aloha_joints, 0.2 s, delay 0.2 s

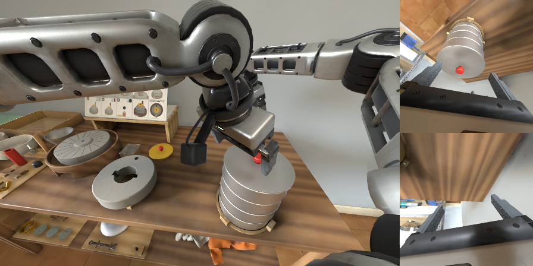R joints 124 48 -129 75 91 -96 117, 498 -448 215, -6 -43 -90, 99 -14 0, 110. L joints 111 -6 -80 98 -83 71 -147, 282 -198 263, 11 -43 -90, 97 25 0, 110. Torso joints 361. Base. Camera 121 -36 453, 76 -34 -56, -40 -91 0
[1.936, -0.107, -1.402, 1.713, -1.442, 1.248, -2.564, 1.00, 2.161, 0.837, -2.246, 1.315, 1.590, -1.679, 2.039, 1.00, 0.361, 0.000, 0.000, 0.000]

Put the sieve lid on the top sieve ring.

[1.954, 0.196, -1.324, 2.008, -1.342, 1.302, -2.554, 1.00, 2.162, 0.837, -2.246, 1.315, 1.590, -1.679, 2.039, 1.00, 0.361, 0.000, 0.000, 0.000]
